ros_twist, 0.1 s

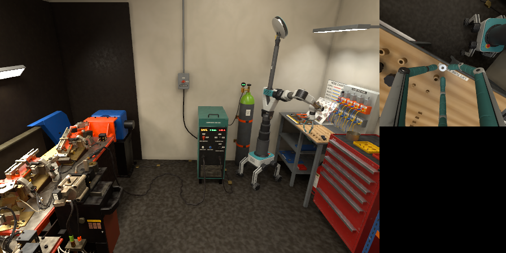R 158 -491 888, 0 0 -100, 47 88 0, 34, tips 0 -23 200, 20 11 199, -20 12 200. Base. Camera -2081 -1892 1830, 43 83 -36, 89 -46 0

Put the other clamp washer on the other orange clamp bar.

twist: {linear: {x: -0.002, y: 0.004, z: -0.019}, angular: {x: 0.03, y: 0.01, z: 0.00}}
gripper: {position: 0.034}
thumb: {thumb_x: 0.000, thumb_y: 0.000, thumb_z: 0.000}
index: {index_x: 0.000, index_y: 0.000, index_z: 0.000}
middle: {middle_x: 0.000, middle_y: 0.000, middle_z: 0.000}
cmd_vel: {linear: {x: 0.000, y: 0.000}, angular: {z: 0.00}}
